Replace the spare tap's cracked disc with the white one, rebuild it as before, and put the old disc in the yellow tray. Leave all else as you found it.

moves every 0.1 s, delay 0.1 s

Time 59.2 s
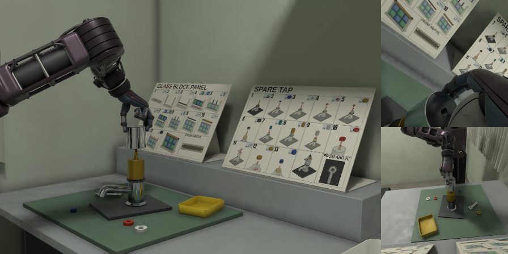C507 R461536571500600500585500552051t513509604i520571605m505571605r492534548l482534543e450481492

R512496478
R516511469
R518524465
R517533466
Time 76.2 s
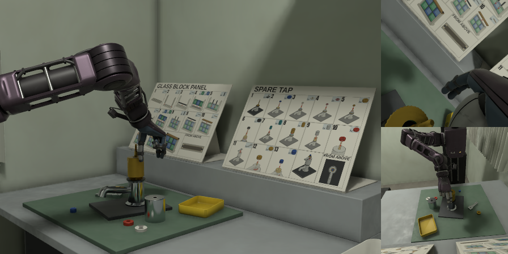C507 R472560575500600500564500577069t509499604i520580606m505580605r492534555l482532550e457496492

R501499515
R497500515t505501501
R492500515t505499500
R488499513t506497500
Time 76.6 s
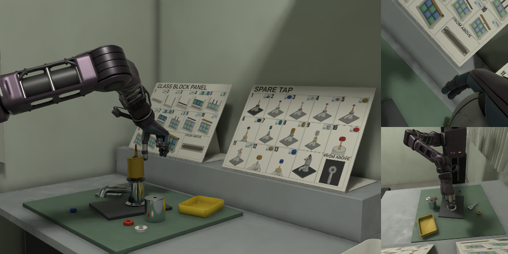C507 R473560581500600500564500577064t510503605i520580606m505580605r492534555l482532550e455496497

R485499509
R483500504t504494499
R483500499t502493499
R484500495t500492499
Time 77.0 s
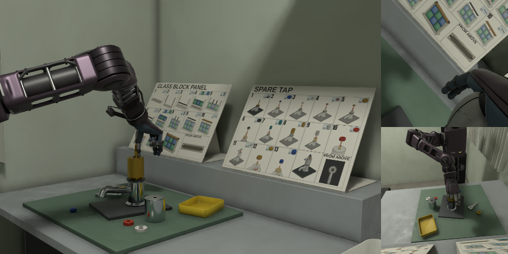C507 R468559585500600500564500577064t517504605i520580606m505580605r492534555l482532550e454496501

R486499491t497492499
R489499488t496494499
R493499486t495496499e501493490
R496499486t494499499e502495488
